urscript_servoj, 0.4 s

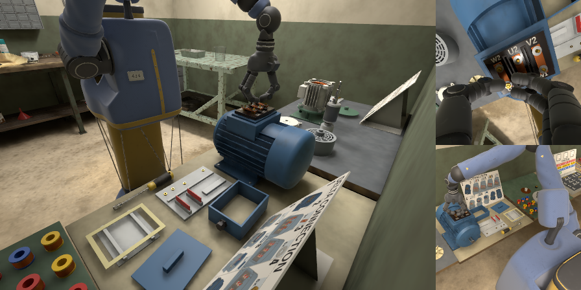R joints 144 -7 -129 99 -36 46 -48, 658 211 269, 0 -1 -100, -38 -92 1, 8, tips 0 -16 159, 15 14 160, -15 15 160. Torso joints 506. Camera 1155 -418 534, -65 57 -51, 65 76 2
servoj([2.5048, -0.1219, -2.2441, 1.7253, -0.6290, 0.8055, -0.8342])
rq_move(241)
set_thumb([0.000, -0.016, 0.159])
set_index([0.015, 0.014, 0.160])
set_middle([-0.015, 0.015, 0.160])
set_torso([0.506])

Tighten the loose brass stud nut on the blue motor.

servoj([2.5976, -0.1998, -2.3781, 1.7333, -0.3613, 0.8427, -1.5847])
set_thumb([0.000, -0.017, 0.159])
set_index([0.015, 0.014, 0.159])
